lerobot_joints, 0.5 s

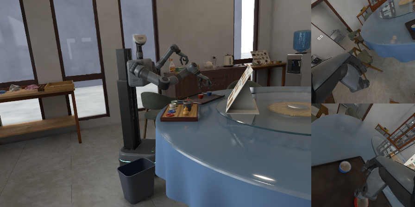R joints 58 23 -51 91 28 -88 61, 647 17 854, 0 -1 -100, 100 3 0, 57, tips 16 10 124, 27 83 125, 6 83 125, -13 40 66. L joints -17 68 60 117 81 -100 10, 375 554 1046, -1 0 -100, -99 -11 1, 22, tips 17 -28 123, 25 -66 125, 6 -66 124, -13 -40 67. Torso joints 524. Base. Camera 820 -2041 1212, -29 93 -23, 96 29 -7
{"right_j1.pos": 58.0, "right_j2.pos": 23.3, "right_j3.pos": -51.2, "right_j4.pos": 91.1, "right_j5.pos": 28.0, "right_j6.pos": -87.7, "right_j7.pos": 61.2, "right_grip.pos": 59, "right_thumb_x.pos": 16.5, "right_thumb_y.pos": 10.2, "right_thumb_z.pos": 123.5, "right_index_x.pos": 26.9, "right_index_y.pos": 83.5, "right_index_z.pos": 124.8, "right_middle_x.pos": 5.6, "right_middle_y.pos": 83.2, "right_middle_z.pos": 124.7, "right_ring_x.pos": -13.1, "right_ring_y.pos": 40.3, "right_ring_z.pos": 66.2, "left_j1.pos": -17.1, "left_j2.pos": 68.5, "left_j3.pos": 60.1, "left_j4.pos": 117.4, "left_j5.pos": 80.5, "left_j6.pos": -100.3, "left_j7.pos": 10.0, "left_grip.pos": 23, "left_thumb_x.pos": 17.0, "left_thumb_y.pos": -27.5, "left_thumb_z.pos": 123.5, "left_index_x.pos": 25.2, "left_index_y.pos": -66.0, "left_index_z.pos": 124.7, "left_middle_x.pos": 5.6, "left_middle_y.pos": -66.2, "left_middle_z.pos": 124.4, "left_ring_x.pos": -13.1, "left_ring_y.pos": -40.3, "left_ring_z.pos": 66.6, "t1.pos": 524.2, "forward.pos": 0.0, "left.pos": 0.0, "turn_left.pos": 0.0}

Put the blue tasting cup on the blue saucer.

{"right_j1.pos": 65.4, "right_j2.pos": 12.3, "right_j3.pos": -55.9, "right_j4.pos": 71.6, "right_j5.pos": 28.3, "right_j6.pos": -79.2, "right_j7.pos": 62.6, "right_grip.pos": 59, "right_thumb_x.pos": 16.5, "right_thumb_y.pos": 10.4, "right_thumb_z.pos": 123.5, "right_index_x.pos": 26.6, "right_index_y.pos": 83.0, "right_index_z.pos": 124.7, "right_middle_x.pos": 5.6, "right_middle_y.pos": 83.3, "right_middle_z.pos": 124.7, "right_ring_x.pos": -13.3, "right_ring_y.pos": 39.9, "right_ring_z.pos": 65.7, "left_j1.pos": -17.1, "left_j2.pos": 68.5, "left_j3.pos": 60.1, "left_j4.pos": 117.4, "left_j5.pos": 80.6, "left_j6.pos": -100.3, "left_j7.pos": 10.1, "left_grip.pos": 23, "left_thumb_x.pos": 16.9, "left_thumb_y.pos": -27.7, "left_thumb_z.pos": 123.5, "left_index_x.pos": 25.3, "left_index_y.pos": -66.0, "left_index_z.pos": 124.7, "left_middle_x.pos": 5.6, "left_middle_y.pos": -66.6, "left_middle_z.pos": 124.1, "left_ring_x.pos": -13.3, "left_ring_y.pos": -40.2, "left_ring_z.pos": 66.7, "t1.pos": 524.1, "forward.pos": 0.2, "left.pos": 0.0, "turn_left.pos": 0.0}
